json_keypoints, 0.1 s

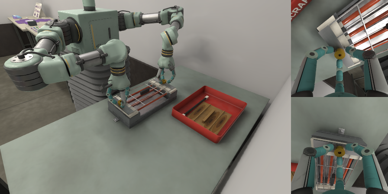R 410 -212 96, 0 0 -100, -86 52 0, 36, tips 0 -26 146, 23 13 147, -22 13 146. L 475 95 97, 1 0 -100, -25 -97 0, 36, tips 0 26 147, 23 -13 147, -22 -13 146. Base. Camera 809 -618 525, -44 69 -58, 83 56 3
{"right": {"points": [410.2, -212.6, 216.0, 434.1, -226.6, 96.0, 386.3, -197.6, 96.0], "thumb": [0.0, -25.9, 146.2], "index": [22.5, 13.3, 146.5], "middle": [-22.2, 13.3, 146.1]}, "left": {"points": [474.7, 94.7, 217.4, 468.4, 67.3, 97.4, 482.3, 122.0, 97.5], "thumb": [0.0, 26.5, 146.6], "index": [22.9, -13.0, 146.8], "middle": [-22.4, -13.0, 146.2]}, "base": [0.0, 0.0, 0.000]}

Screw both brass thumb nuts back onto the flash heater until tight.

{"right": {"points": [409.0, -211.5, 216.6, 437.5, -208.1, 96.7, 381.5, -215.2, 96.5], "thumb": [0.0, -25.5, 146.5], "index": [22.9, 13.7, 146.8], "middle": [-22.3, 13.4, 146.1]}, "left": {"points": [474.7, 94.2, 217.0, 486.6, 68.9, 96.9, 463.5, 120.4, 97.0], "thumb": [0.0, 26.6, 146.6], "index": [22.5, -12.9, 146.8], "middle": [-22.4, -12.6, 146.2]}, "base": [0.1, 0.2, 0.000]}
